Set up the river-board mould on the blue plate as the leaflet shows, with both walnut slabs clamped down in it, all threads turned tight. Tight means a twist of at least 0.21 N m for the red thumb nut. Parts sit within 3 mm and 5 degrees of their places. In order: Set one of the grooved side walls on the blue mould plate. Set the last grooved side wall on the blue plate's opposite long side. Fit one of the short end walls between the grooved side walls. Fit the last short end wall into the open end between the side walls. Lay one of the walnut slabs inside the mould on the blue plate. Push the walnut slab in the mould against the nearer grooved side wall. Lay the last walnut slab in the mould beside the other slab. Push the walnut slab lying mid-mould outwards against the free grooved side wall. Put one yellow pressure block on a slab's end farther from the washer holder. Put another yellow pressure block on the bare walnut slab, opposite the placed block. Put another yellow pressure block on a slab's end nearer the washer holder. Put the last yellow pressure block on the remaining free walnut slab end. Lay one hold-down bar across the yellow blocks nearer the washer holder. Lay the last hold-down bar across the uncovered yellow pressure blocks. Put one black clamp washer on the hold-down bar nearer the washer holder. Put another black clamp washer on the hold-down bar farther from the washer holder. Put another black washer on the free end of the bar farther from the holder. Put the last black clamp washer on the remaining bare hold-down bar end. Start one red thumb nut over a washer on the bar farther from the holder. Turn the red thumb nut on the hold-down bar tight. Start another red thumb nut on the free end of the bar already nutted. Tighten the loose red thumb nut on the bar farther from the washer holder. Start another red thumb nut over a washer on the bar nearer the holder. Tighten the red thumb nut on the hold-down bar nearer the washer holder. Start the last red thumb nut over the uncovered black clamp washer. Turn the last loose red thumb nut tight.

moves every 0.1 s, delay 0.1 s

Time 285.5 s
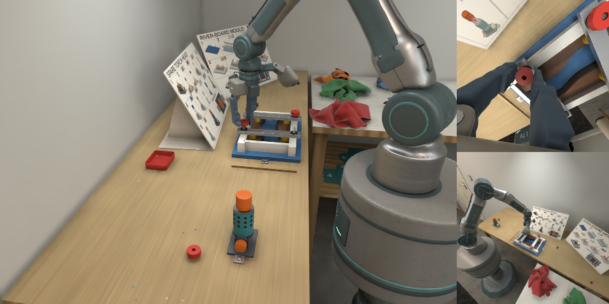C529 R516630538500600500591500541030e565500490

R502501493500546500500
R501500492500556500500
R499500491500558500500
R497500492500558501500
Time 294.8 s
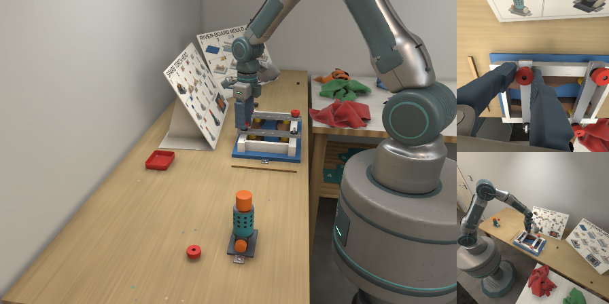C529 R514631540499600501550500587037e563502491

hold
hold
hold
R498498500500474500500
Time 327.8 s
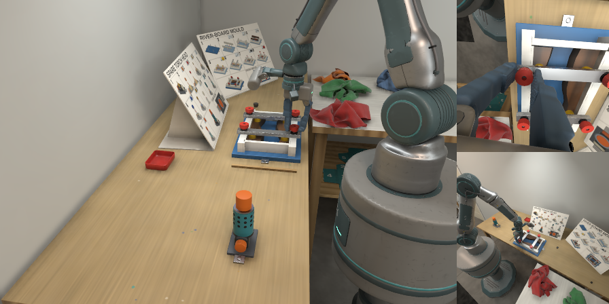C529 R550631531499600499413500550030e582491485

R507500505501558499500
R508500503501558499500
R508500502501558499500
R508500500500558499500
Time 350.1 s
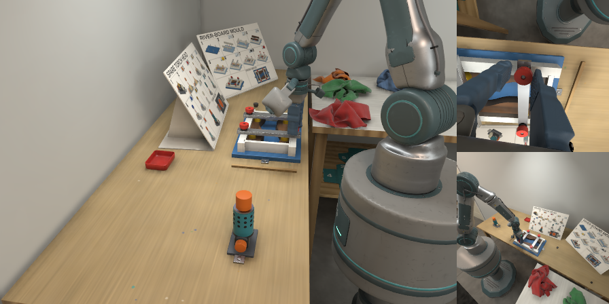C529 R552632526500600500471500404039e583490482

R509499500500444499500
R508499502500444499500
R507499503499445499500
R506499505499445500500
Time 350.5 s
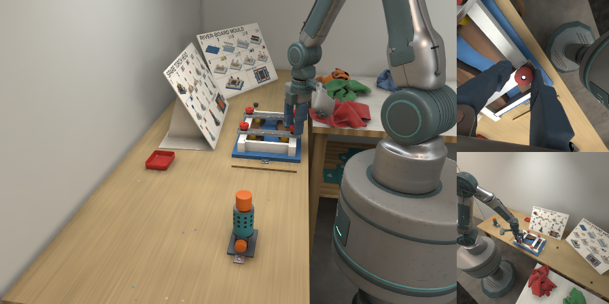C529 R555632526500600500553500415039e585489482

R504499506500448500461
R502498504501467500500
hold
hold
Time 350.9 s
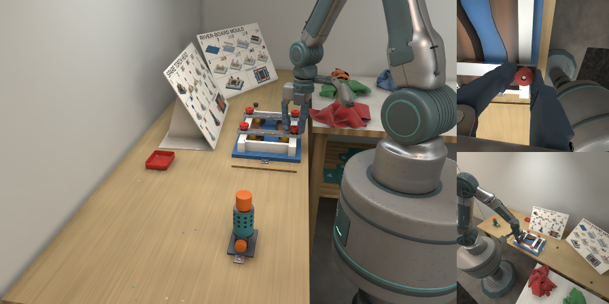C529 R557633528500600500592500461030e585490484

R500498499500504500500
R499498497501523500500
R497498495501544500500
R496498495500553500500
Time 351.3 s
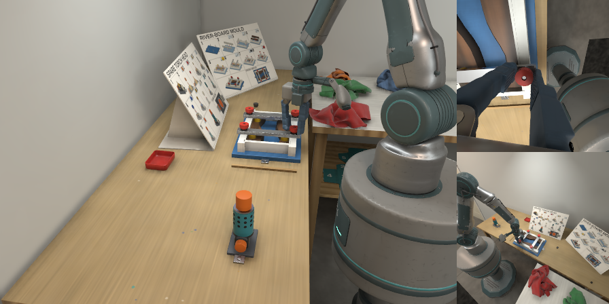C529 R556633527500600501580500440030e585489483

R495498496500554501500
R494498498500554501500
R494498499500555501500
R494498501501555501500
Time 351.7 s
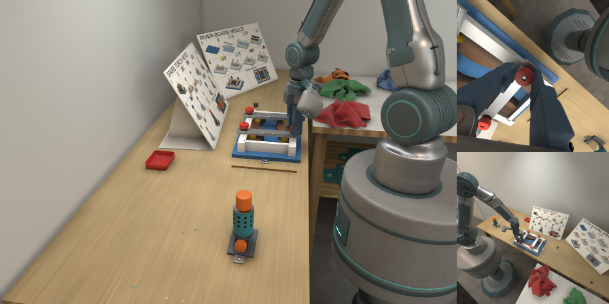C529 R554633526501600500511500401030e584490483

R495498503501554501500
R496498504501554500500
R497498506501555500500
R498498506501555500500
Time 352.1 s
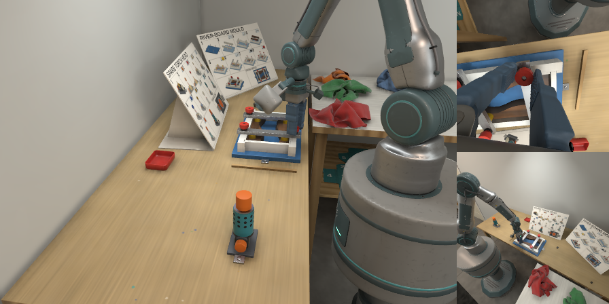C529 R551633527501600499434500425030e582490483

R499498506501554500500
R501498506502554500500
R502498506502555500500
R504498506501555500500
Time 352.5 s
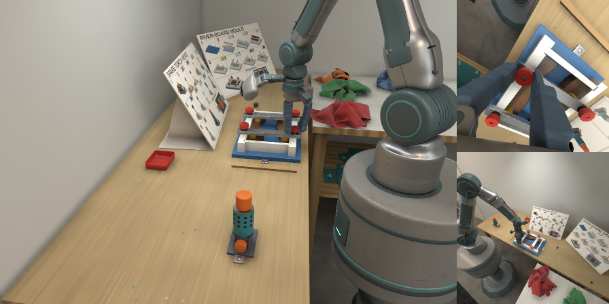C529 R549633529500600499400500496030e582491485

R505498506501555499500
R506498505501556499500
R507498503501553499500
R506499500500534499500
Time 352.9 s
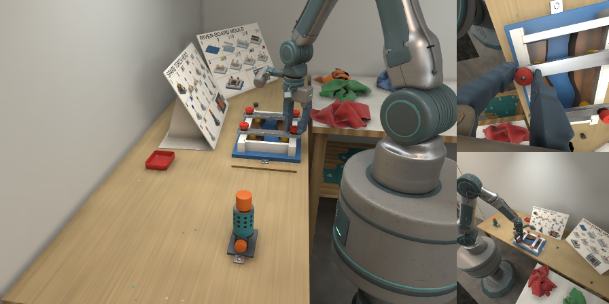C529 R550632532499600500429500570031e582491486

hold
hold
hold
R504499498500517500500
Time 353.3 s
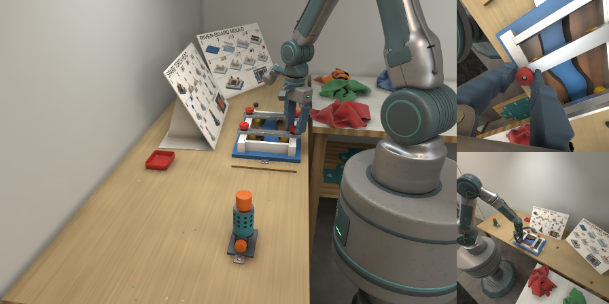C529 R551632533500600500442500582030e582491486

R505499498500529500500
R505499498499522500500
hold
hold
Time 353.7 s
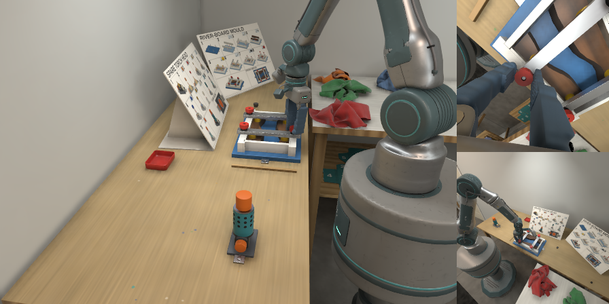C529 R551632533499600500466499594030e583491486

hold
R502499497500501499510
hold
hold
